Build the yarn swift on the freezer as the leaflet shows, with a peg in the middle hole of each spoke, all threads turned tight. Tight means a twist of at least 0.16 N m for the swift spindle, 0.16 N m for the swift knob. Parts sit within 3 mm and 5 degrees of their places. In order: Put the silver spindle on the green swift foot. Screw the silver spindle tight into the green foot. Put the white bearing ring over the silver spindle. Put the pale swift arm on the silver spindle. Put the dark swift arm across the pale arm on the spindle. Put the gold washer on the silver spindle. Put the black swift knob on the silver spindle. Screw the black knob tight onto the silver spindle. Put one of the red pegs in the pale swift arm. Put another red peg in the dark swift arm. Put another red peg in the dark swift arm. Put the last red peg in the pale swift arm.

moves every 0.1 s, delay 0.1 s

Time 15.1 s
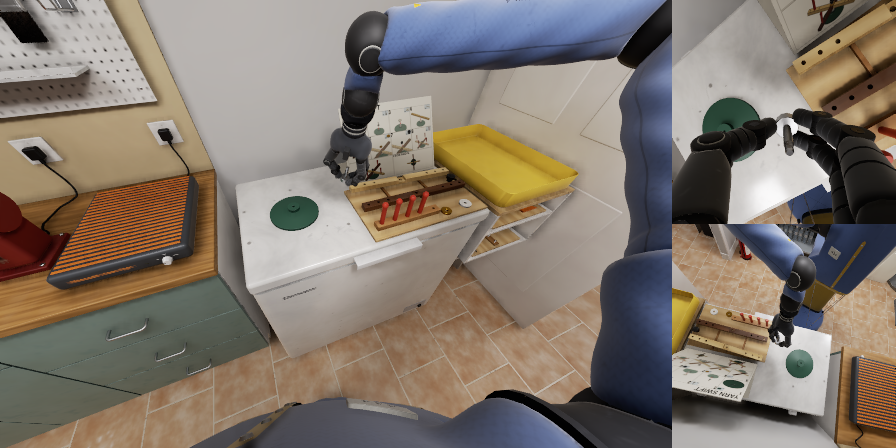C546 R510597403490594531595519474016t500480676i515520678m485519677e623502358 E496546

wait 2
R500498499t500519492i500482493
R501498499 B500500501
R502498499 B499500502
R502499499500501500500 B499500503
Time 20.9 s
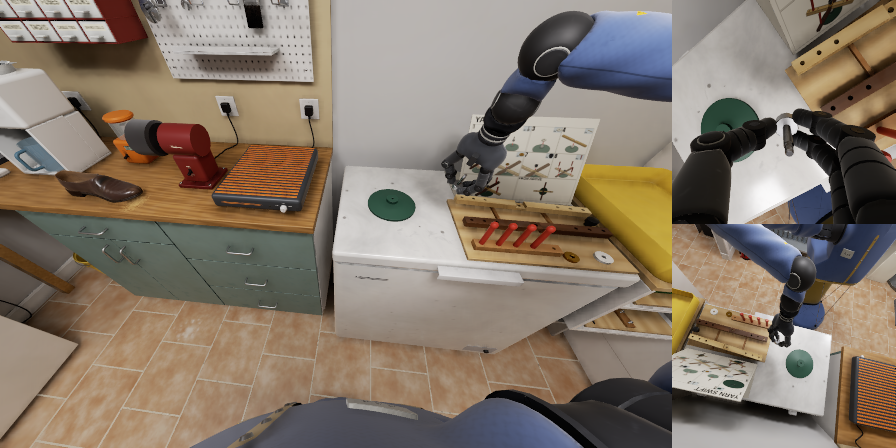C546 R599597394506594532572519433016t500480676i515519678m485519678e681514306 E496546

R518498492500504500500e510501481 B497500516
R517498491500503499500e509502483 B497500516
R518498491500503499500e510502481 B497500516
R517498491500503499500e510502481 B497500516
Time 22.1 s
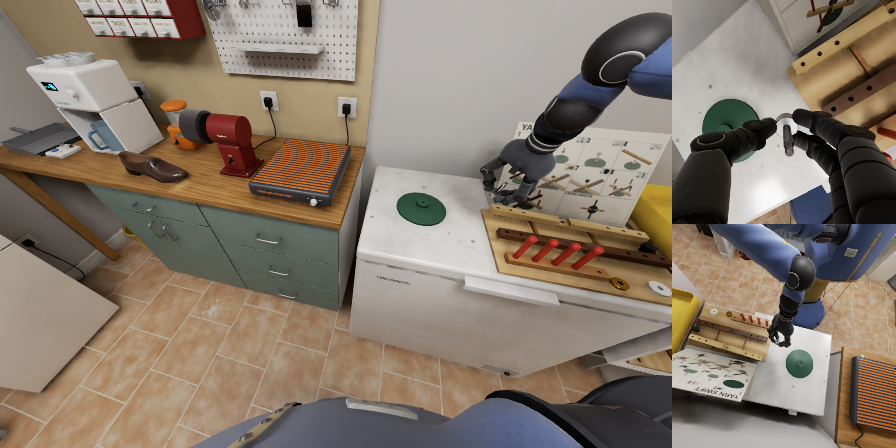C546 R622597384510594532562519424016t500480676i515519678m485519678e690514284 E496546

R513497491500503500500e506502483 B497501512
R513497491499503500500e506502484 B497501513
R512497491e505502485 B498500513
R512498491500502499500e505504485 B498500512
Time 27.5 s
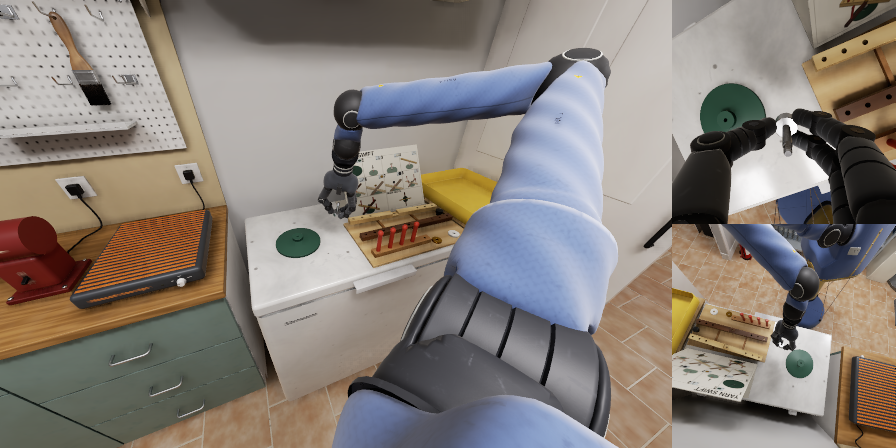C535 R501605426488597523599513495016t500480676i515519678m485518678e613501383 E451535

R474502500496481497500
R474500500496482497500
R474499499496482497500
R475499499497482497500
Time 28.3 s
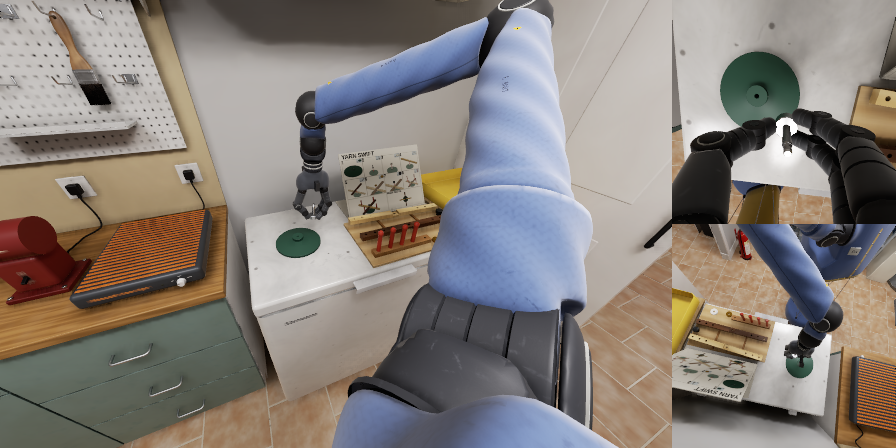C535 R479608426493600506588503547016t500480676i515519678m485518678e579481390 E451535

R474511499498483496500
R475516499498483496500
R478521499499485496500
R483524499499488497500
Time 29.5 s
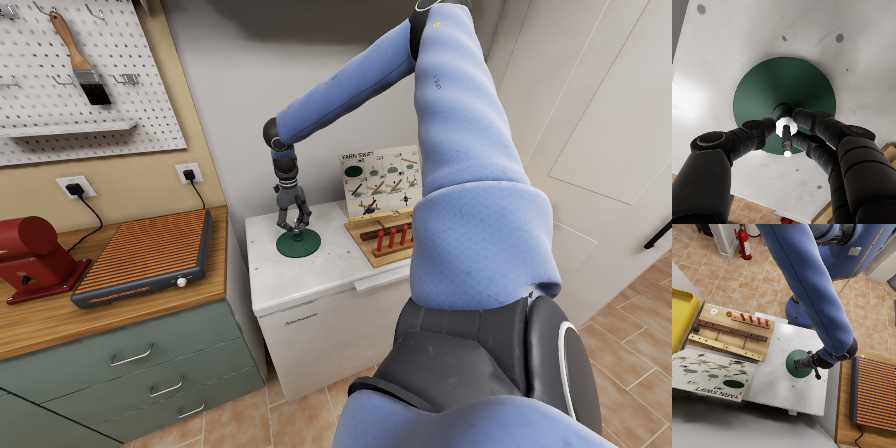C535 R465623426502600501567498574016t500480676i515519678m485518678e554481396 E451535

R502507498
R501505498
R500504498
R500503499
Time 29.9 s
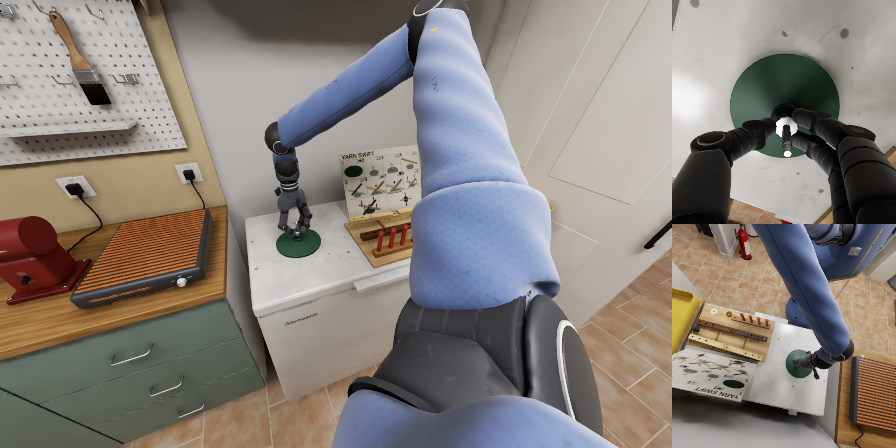C535 R465627425502600500567499574016t500480676i515519678m485518678e553483396 E451535

R500501499
R500499499500500501500
hold
hold
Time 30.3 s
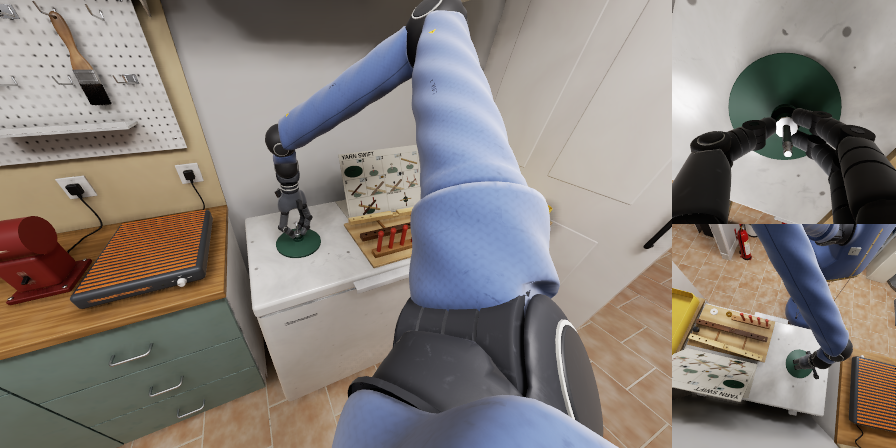C535 R465628425501600500567499574016t500480676i515519677m485518678e554483397 E451535

R499499499500520500500t500525489i500478490m500481492
R499499499500540500500t500526488i500477489m500479491
R499499500500547500500t500526488e508518508
R500499500500548500500
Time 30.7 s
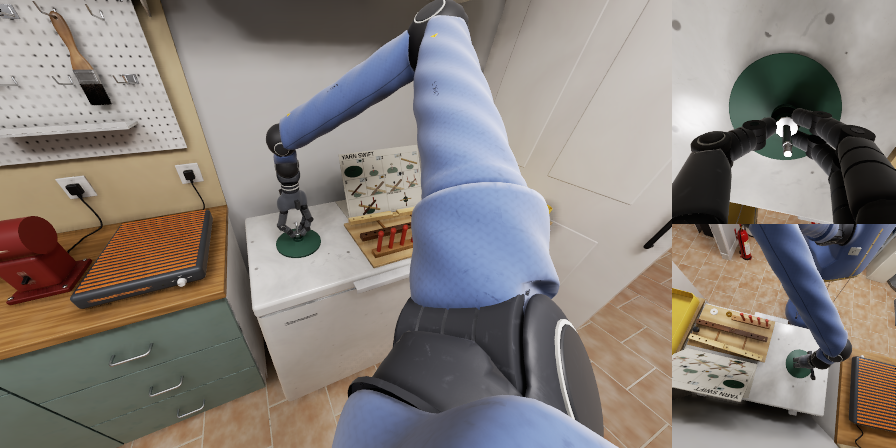C535 R465628426501600499586500552016t500480676i515519677m485518677e555485398 E451535

R500499500500549500500
R500499499501549500500e510523510
R500499499501548500500
R500499499500548500500e509519507
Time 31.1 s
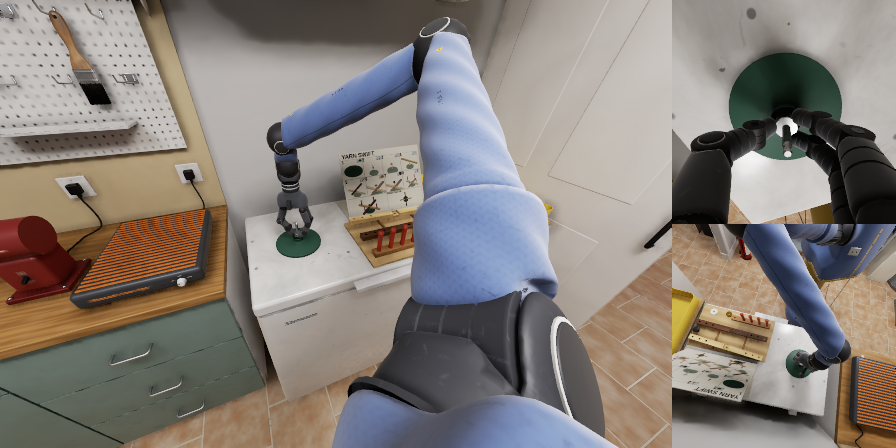C535 R465628426500600499596500472016t500480676i515518677m485518677e561495402 E451535

R500499499500548500500
R500499499500548500500
R500499498500548500500e505514505
R500499498500548500500
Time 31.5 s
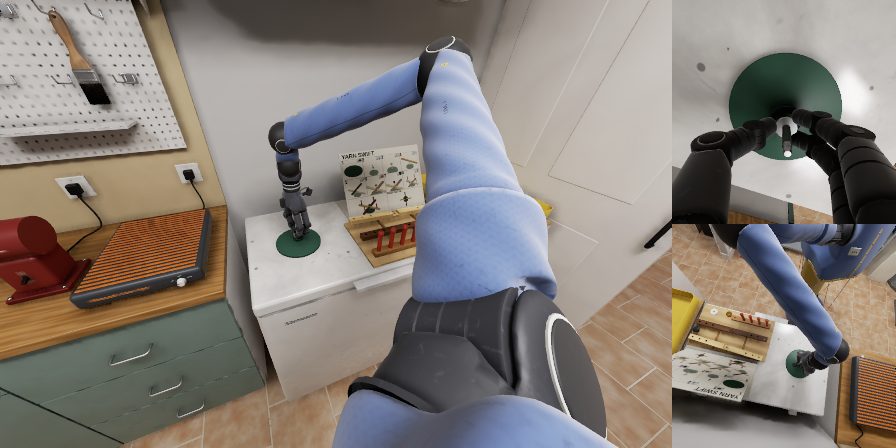C535 R465627426499600499560500420016t500480676i515518677m485518677e563498403 E451535

R501499498500548500500
R500499498500548500500e504513504
R500499497500548500500
R500499497500548500500
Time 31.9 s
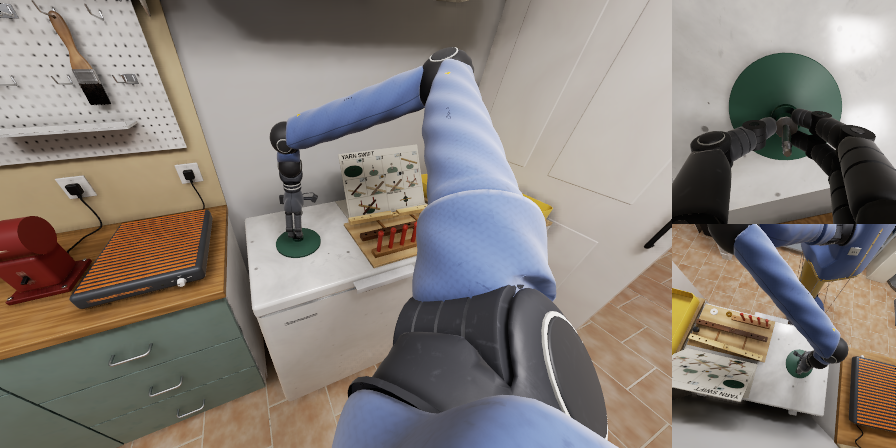C535 R466627427498600500482499402016t500480676i515518677m485518677e567504404 E451535

R500499497500548500500e500512504
R500499497500548500500
R500499497500548500500
R499499497500548500500e500509503
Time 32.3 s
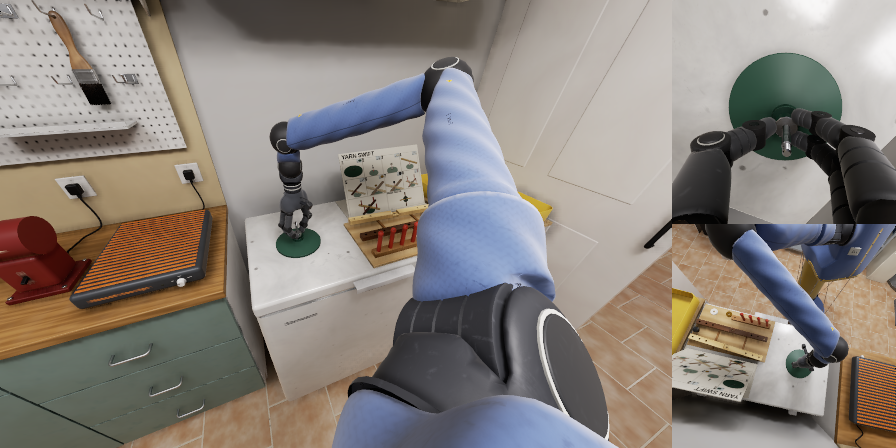C535 R466628426498600501427499431016t500480676i515518677m485518677e568507405 E451535

R499499497500548500500
R499499497500548500500
R499499497500548500500e499509503
R499499497500548500500
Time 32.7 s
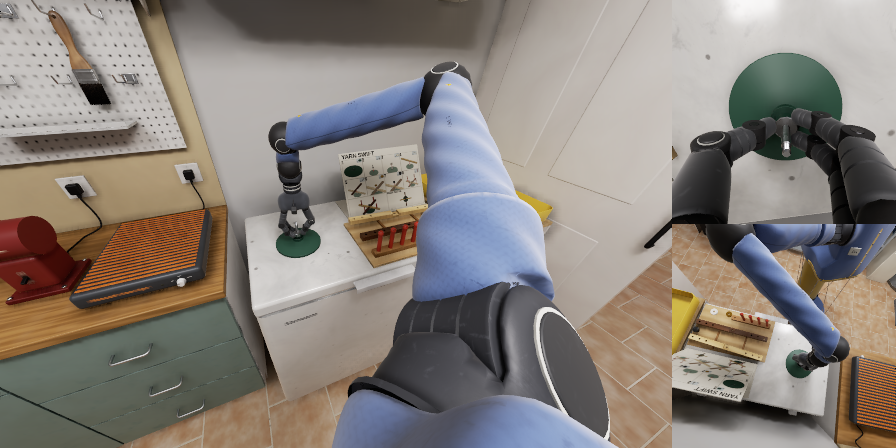C535 R466627426500600502400500506016t500480676i515518677m485517677e568510406 E451535

R499499497500547500500i500478491
R498499497500545500500
R499499497500536501500t500515494i500488496m500489496
R499499498500518501500t500502500i500499500m500499500
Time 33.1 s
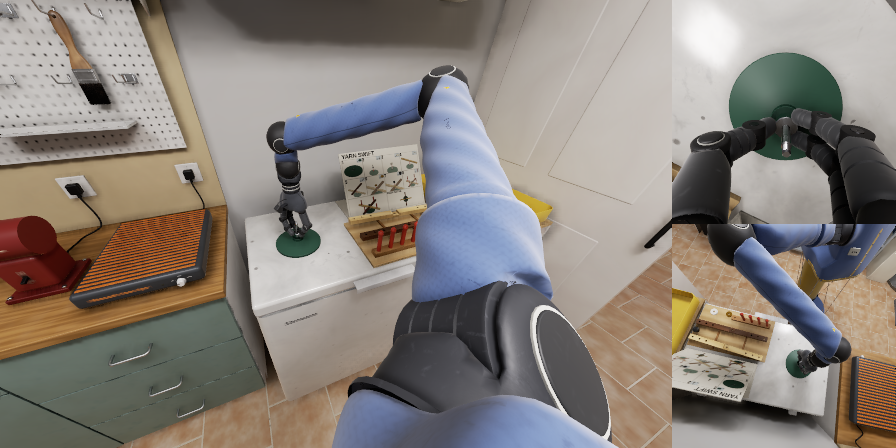C535 R466627426501600501427500568016t500480676i515518677m485518677e567511406 E451535

Rt500499500i500501500m500501500
Rt500498500i500502500m500502500
Rt500497499i500503499m500503499
Rt500493500i500508500m500508500
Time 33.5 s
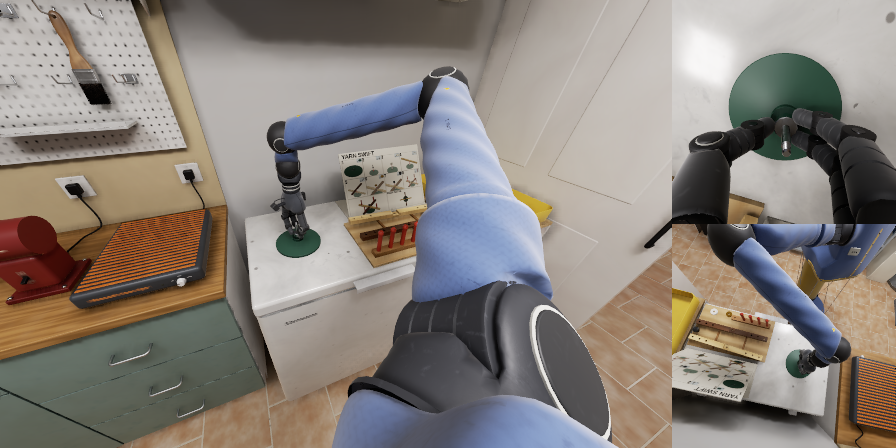C535 R466627426500600501434499575021t500477677i515520677m485520678e567511407 E451535

R500499498t500492499i500509500m500510500
Rt500494500i500506501m500508501
Rt500498500m500503501
hold
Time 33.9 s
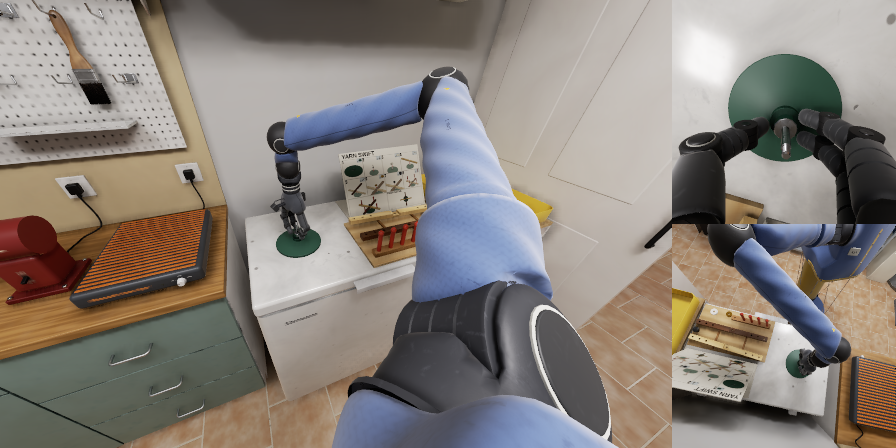C535 R466628425500600501433499575037t500469676i515528677m485529678e568511406 E451535

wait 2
R500496500t500502500i500499500m500498500e499496499
R500494500499497501500t500503499i500498499m500497499e499489497
R500495500499481501500t500501500i500500501m500499500e497486496
R500497500500465500500i500500501e496489497
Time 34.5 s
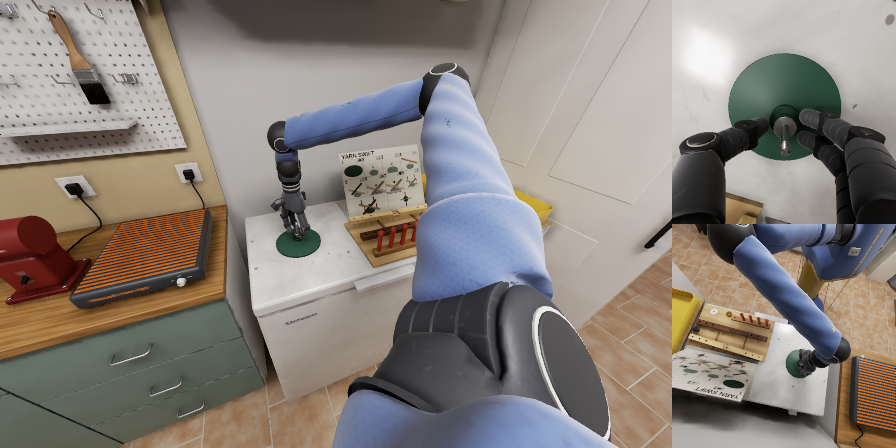C535 R466627426500600500429500571034t500471676i515528677m485527678e567507405 E451535

R500498500500456500500
R500498499500453500500i500499500
R500498499500453500500
R500498499500454500500e497501501
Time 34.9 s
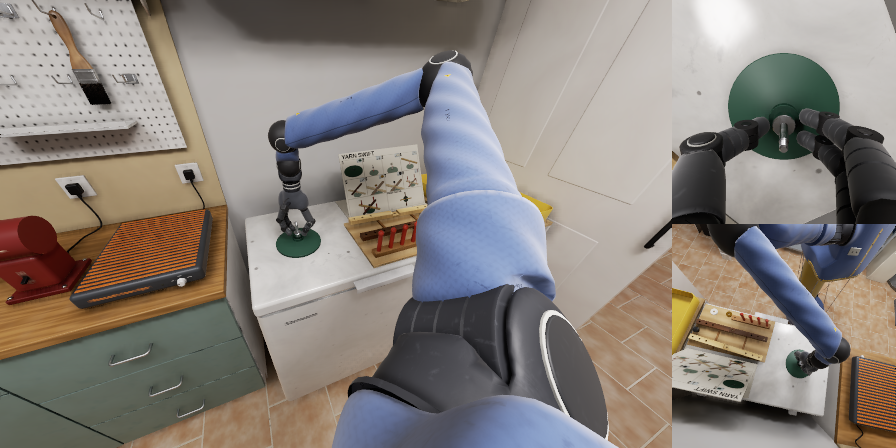C535 R466627426500600500401500512035t500471676i515528679m485528678e565502404 E451535

R499498499500455500500e498505502
R499499499500454500500
R499498498500452500500
R499498498500452500500e494493499
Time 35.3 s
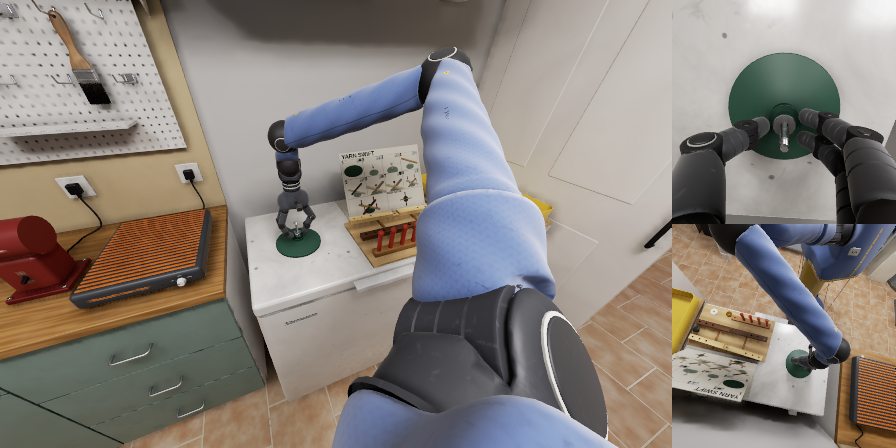C535 R465626426500600500416499445035t500471676i515528679m485528678e564500403 E451535

R499498498500452500500
R500498499500452500500e494493498
R500498498500451500500
R500498498500451500500e495493498
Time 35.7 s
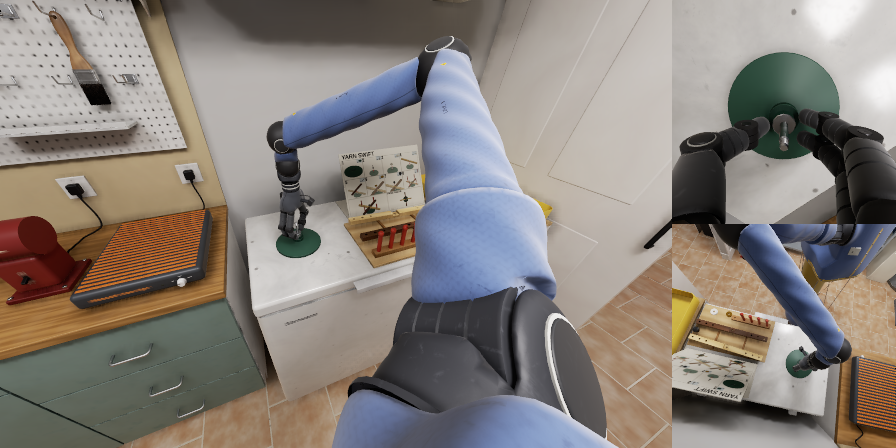C535 R465627426500600500475500403035t500471676i515528679m485528678e562496402 E451535

R499497498500451500500
R500498498500452500500
R500498498500452500500e495493497
R501499498500452500500
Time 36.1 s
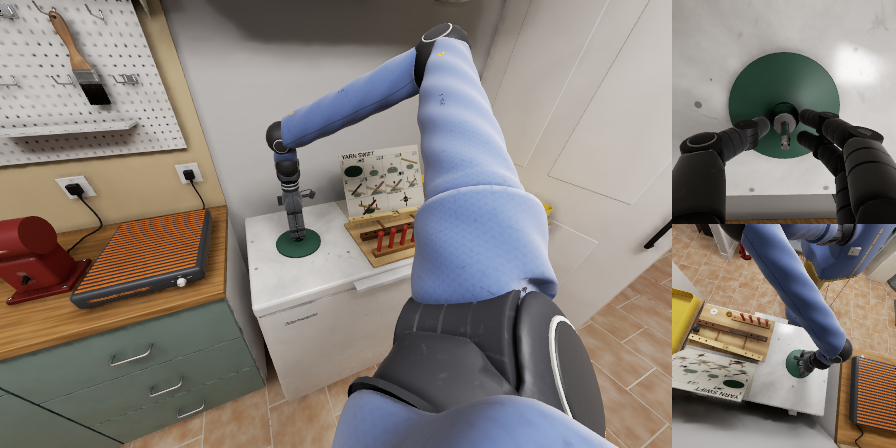C535 R465627426501600500546499411035t500471676i515528679m485528678e559491400 E451535

R500498498500452500500
R500497498500452500500
R501498498500451501500e496492497
R501498498500451501500
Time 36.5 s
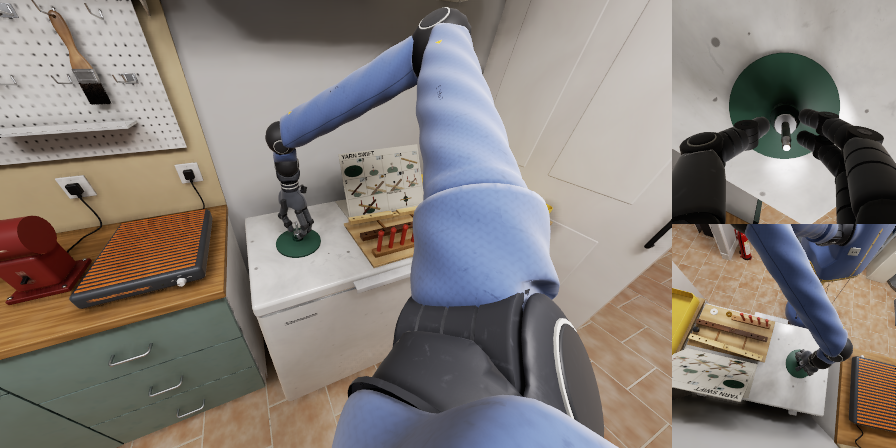C535 R465626425501600500594499465035t500471676i515528679m485528678e557486398 E451535

R501498498500452500500e494492496
R501498498500452500500
R501499499500452500500
R501498499500452500500
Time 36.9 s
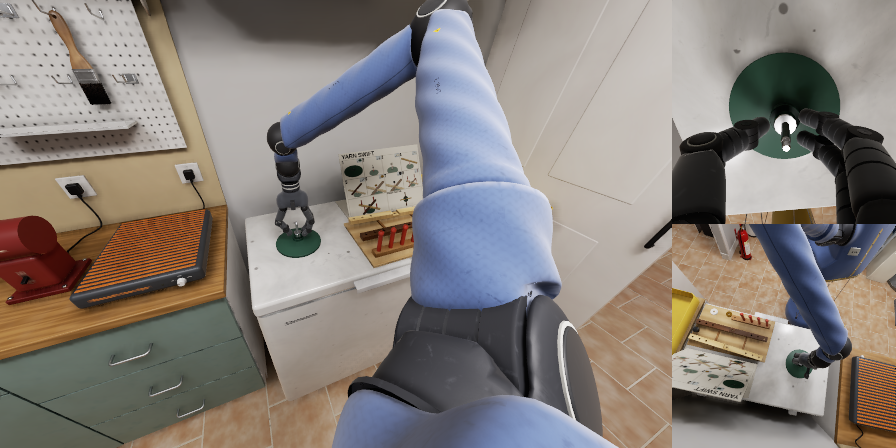C535 R466626425500600500593500537035t500471676i515528679m485528678e554480395 E451535

R501498498500452500500e492491496
R501498499500459500500
R501498499500478500500
hold
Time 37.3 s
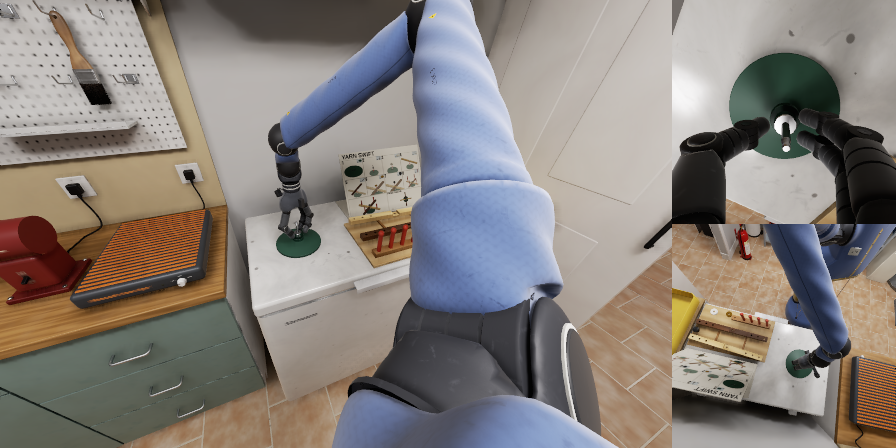C535 R466627425500600500556500583035t500471676i515528679m485528678e551477393 E451535

hold
Rt500505500i500494500m500494500
R500498499500500500500
Rt500505500i500494500m500494500
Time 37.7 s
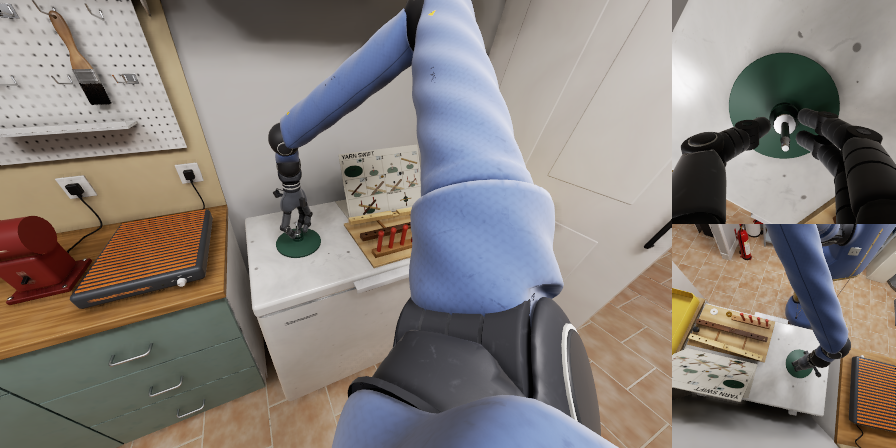C535 R466627425500600500551500586030t500473676i515525679m485525678e551476393 E451535

Rt500505500i500494499m500494499
Rt500505500i500494500m500494500
Rt500499500i500494500m500495500
Rt500499500i500500499m500495500
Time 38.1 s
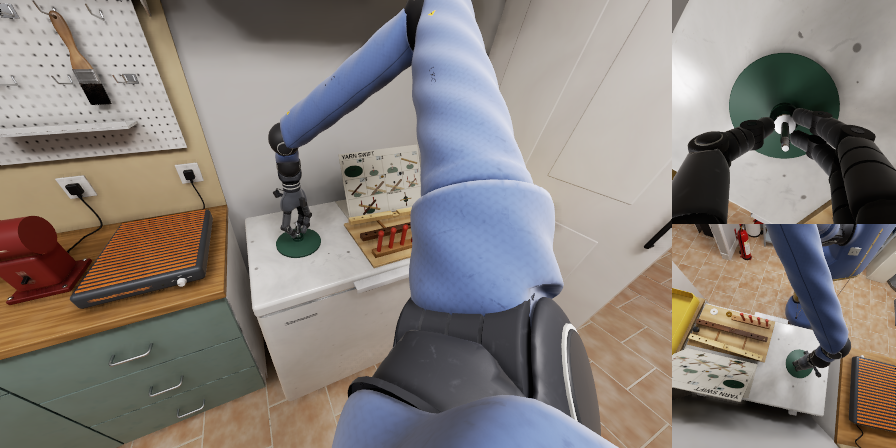C535 R466626425500600500551500586020t500477677i515520679m485518678e551476393 E451535

Ri500500499m500494500
Rt500505498i500495498m500498499
Rt500515495i500487496m500492496
Rt500521492i500482494m500486494
Rt500521492i500482494m500486494
R500498499500508500500m500486494
R499499498500527500500
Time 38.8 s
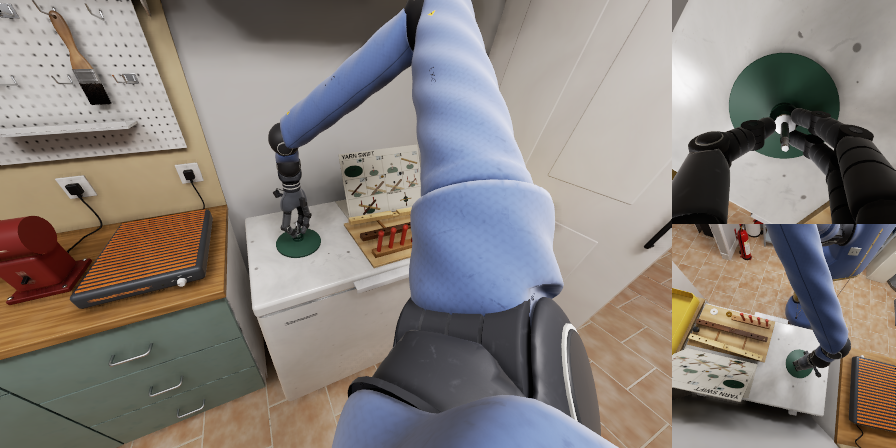C535 R466627425500600500552500585016t500478676i515518678m485515678e551477393 E451535

R499499498501543500500
R499499499501549500500t500521490i500481492m500484493
R499499499500549500500t500524489i500478491m500482492e509519510
R499499499500549500500t500527487i500476490m500480491
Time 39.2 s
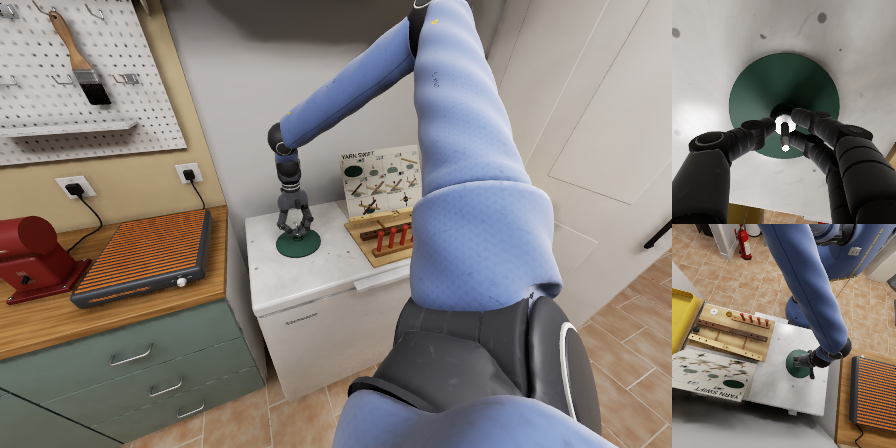C535 R465627425500600501593500538015t500479676i515518678m485515678e555482396 E451535

R499499499500549500500
R499499499501550500500
R499499499501549500500
R499499499500549500500e507517508
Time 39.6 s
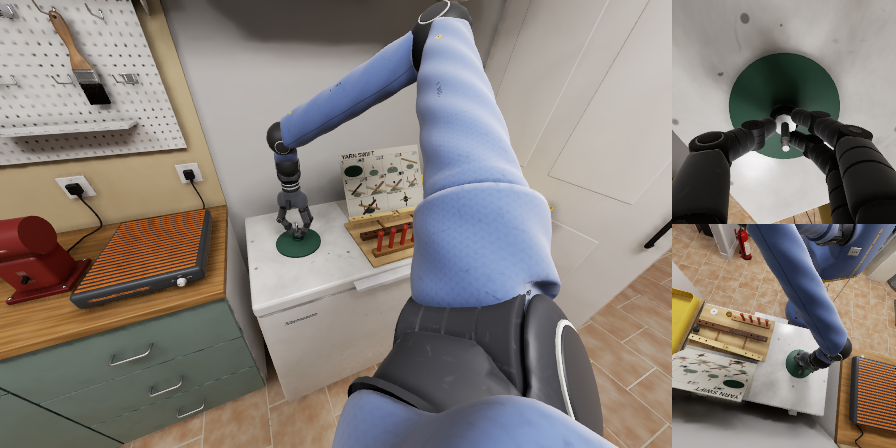C535 R465626426500600501594500465015t500479676i515518678m485515677e557487398 E451535

R499499499500549500500
R500499499500550500500
R500499499501549500500
R500499499501549500500e506516507
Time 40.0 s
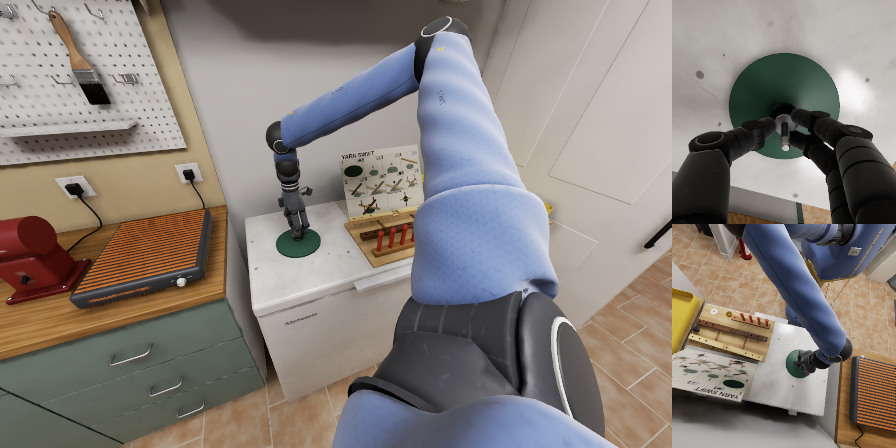C535 R465626426501600500553500415015t500479676i515518678m485515677e559491400 E451535

R500499499500549500500
R500499499500549501500
R500499499500549500500
R500499499500550500500e504514505
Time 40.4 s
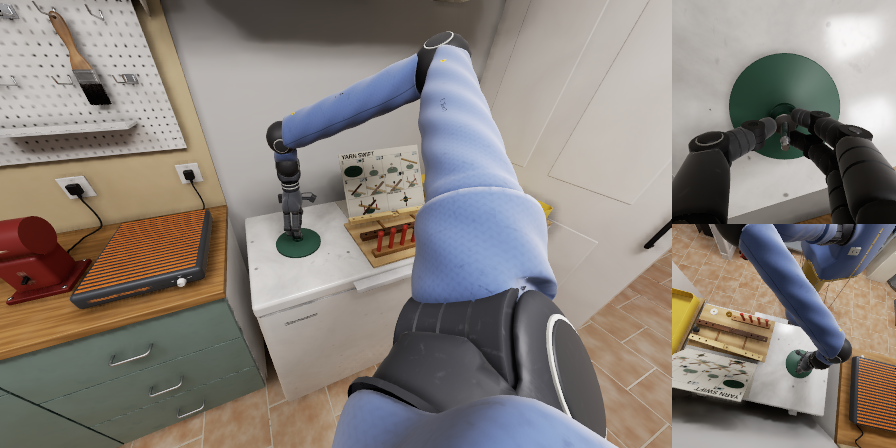C535 R465627426500600500482500402015t500479676i515518678m485515677e562497402 E451535

R500499498501549500500
R500499498501549500500
R500499498500548500500e504513504
R500499498500547500500
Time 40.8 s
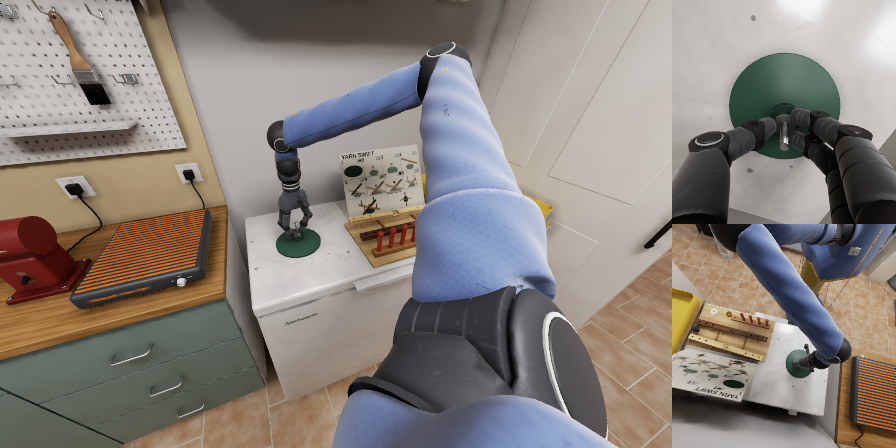C535 R465627426500600500414500448015t500479676i515517678m485514677e565502404 E451535

R500500498500547500500
R500500498501547500500e504512504
R500499498501547500500
R500500497500547500500
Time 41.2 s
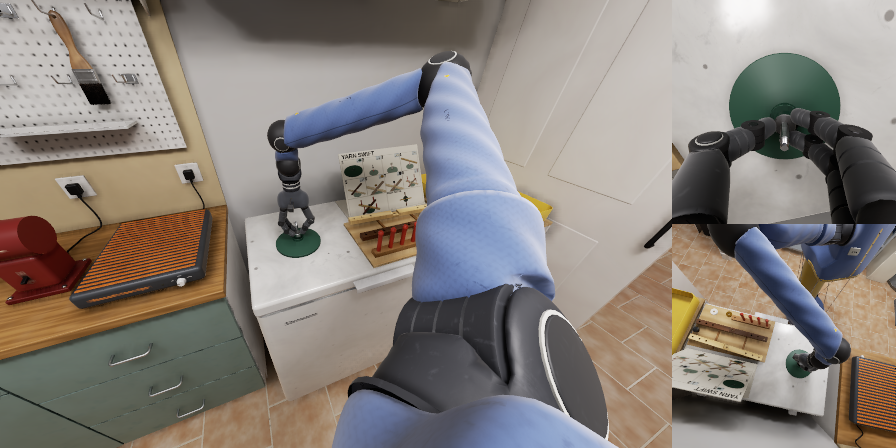C535 R466626426500600500400500508015t500479676i515517678m485514677e566505405 E451535

R500500497500547500500
R500500497500546500500t500526488i500478491m500482492e504513504
R500500497501535500500t500513495i500489496m500491496
R500500498500515500500t500499500i500499500m500500501
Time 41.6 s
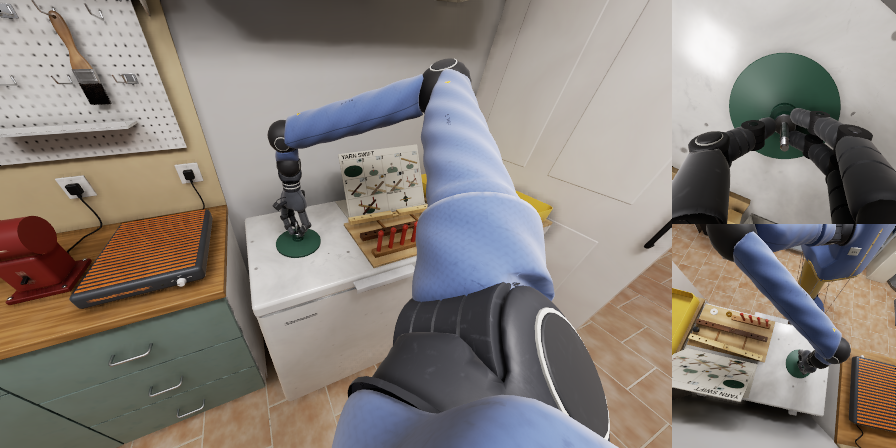C535 R466627426500600500435500576015t500479676i515517678m485514677e568509406 E451535

R499500498500503500500t500498500i500501500m500502500
Rt500498500i500503500m500503500
Rt500497500i500504500m500504500
Rt500493500i500510500m500511500
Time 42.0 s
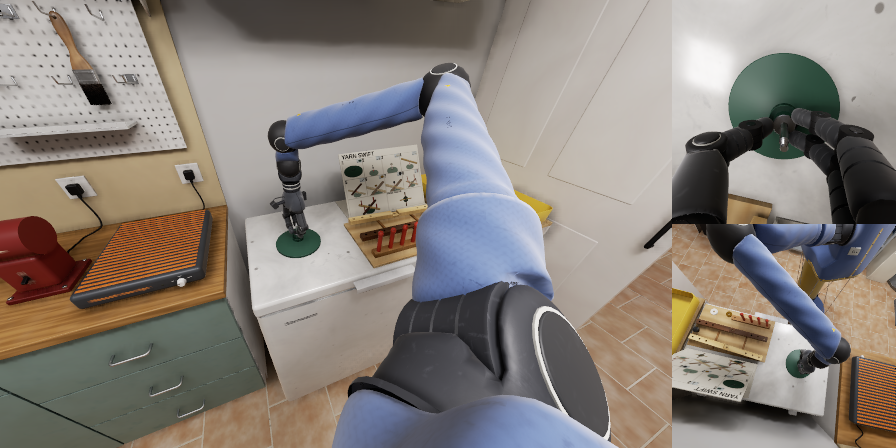C535 R466627426500600500441500580020t500476676i515519678m485517678e568509406 E451535

Rt500492500i500508500m500512500
R501498498t500497500i500505500m500509500
Rt500501500m500503500
hold
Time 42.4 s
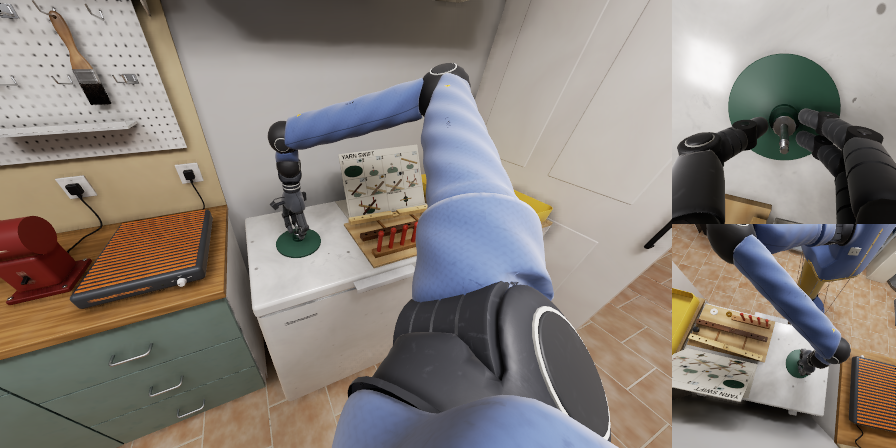C535 R466627426500600500440500580037t500469676i515528678m485528678e568509406 E451535

Rm500499500
hold
hold
R500498499500481500500
R500498499500461500500
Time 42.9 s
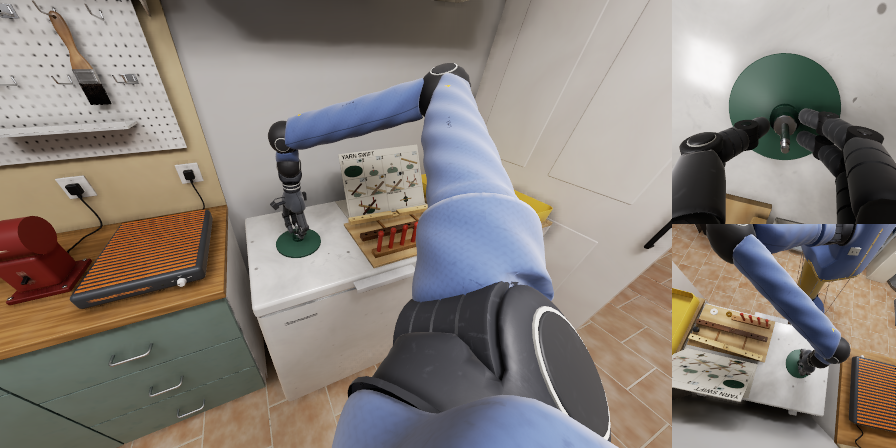C535 R466627426500600500432500573034t500471676i515528678m485528678e568508406 E451535

R499498499500453500500e497495499
R499498499500453500500
R500498500500453500500
R499498499500453500500
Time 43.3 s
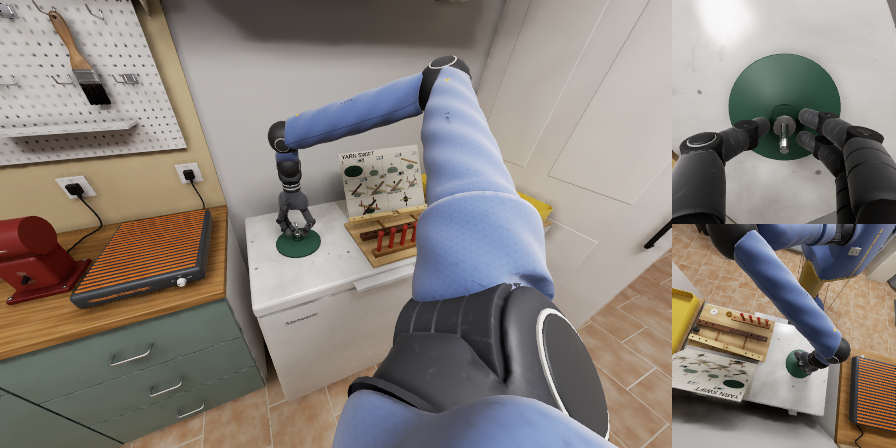C535 R466627426500600500401500510034t500471676i515528678m485528678e566505405 E451535

R499498499500453500500
R499498499500452500500
R499497499500452500500
R500498498500451500500
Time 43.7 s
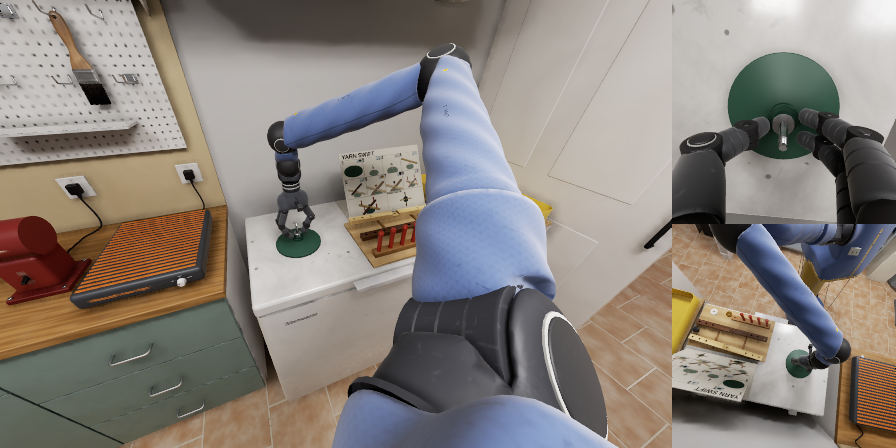C535 R465627426500600500419500442034t500471676i515528678m485528678e564499403 E451535

R500498498500450500500
R500498498500451500500e494493498
R499498498500451500500
R500498499500451500500
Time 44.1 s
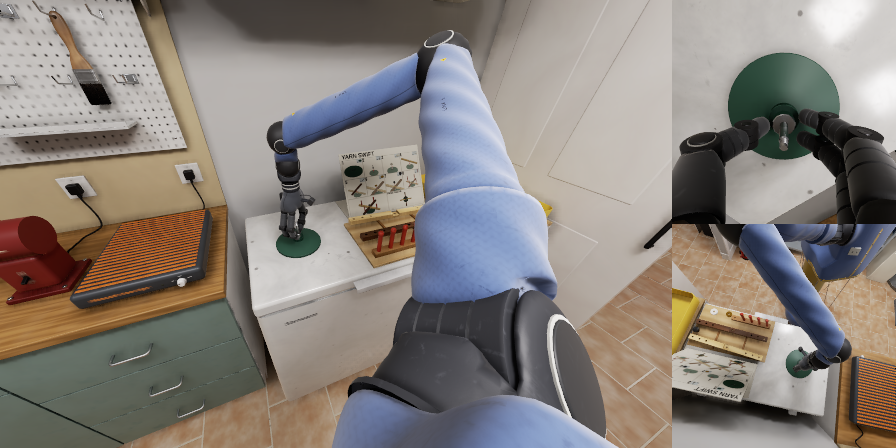C535 R465627426500600500480500402034t500471676i515528678m485528678e561494401 E451535

R499498498500451500500
R500498498500452500500e494493497
R500498498500451500500
R501498498500451500500
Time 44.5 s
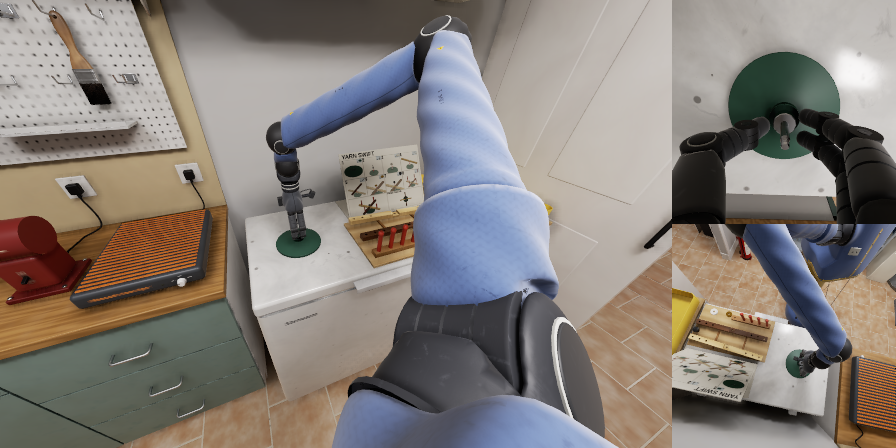C535 R465627426501600500552500415034t500471676i515528678m485528678e558489399 E451535

R500497498500451500500e494491497
R500498498500451500500
R501498498500451500500
R501498498500451500500
